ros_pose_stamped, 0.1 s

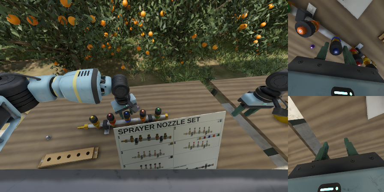R 418 -479 167, 0 0 -100, 1 100 0, 51. L 449 96 112, 0 0 -100, -51 86 0, 45. Base. Camera 152 0 569, 69 0 -72, 0 -100 0
right_pose: {position: {x: 0.4183, y: -0.4794, z: 0.1670}, orientation: {x: 0.003, y: 1.000, z: -0.001, w: 0.001}}
right_gripper: {position: 0.0505}
left_pose: {position: {x: 0.4494, y: 0.0959, z: 0.1120}, orientation: {x: -0.266, y: 0.964, z: 0.000, w: 0.001}}
left_gripper: {position: 0.0446}
base: {forward: 0.0000, left: 0.0000, turn_left: 0.000}

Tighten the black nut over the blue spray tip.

right_pose: {position: {x: 0.4184, y: -0.4794, z: 0.1669}, orientation: {x: 0.003, y: 1.000, z: -0.001, w: 0.001}}
left_pose: {position: {x: 0.4493, y: 0.0959, z: 0.1120}, orientation: {x: -0.266, y: 0.964, z: 0.000, w: 0.001}}
base: {forward: -0.0001, left: 0.0000, turn_left: 0.000}
